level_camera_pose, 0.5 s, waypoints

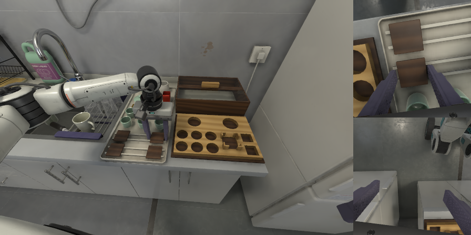R 358 273 37, 0 100 0, -97 0 24, 128. L -80 447 355, 0 100 0, -100 0 8, 61. Base. Camera 1273, 0 69 72, 100 0 0
R589568259500600500403500524128 L480612339500600500400500508061 B500500500

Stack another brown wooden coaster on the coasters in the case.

L481609338500600500400500508045
